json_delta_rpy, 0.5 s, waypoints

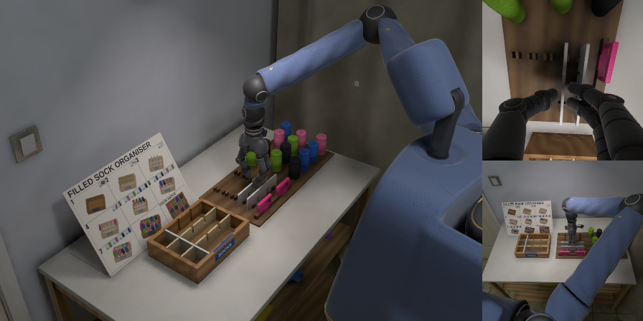R 772 -158 875, 0 0 -100, -97 -22 0, 15, tips 0 -20 177, 15 18 178, -15 18 178. Base. Camera -331 873 1960, 62 -55 -56, -66 -75 0

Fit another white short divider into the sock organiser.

{"arm": {"position": {"x": -1.5, "y": -0.2, "z": -15.1}, "rotation": {"roll": -0.1, "pitch": -0.1, "yaw": 0.1}, "thumb": {"thumb_x": 0.0, "thumb_y": 0.2, "thumb_z": -0.1}, "index": {"index_x": 0.0, "index_y": 0.1, "index_z": -0.1}, "middle": {"middle_x": 0.0, "middle_y": 0.1, "middle_z": -0.1}}}
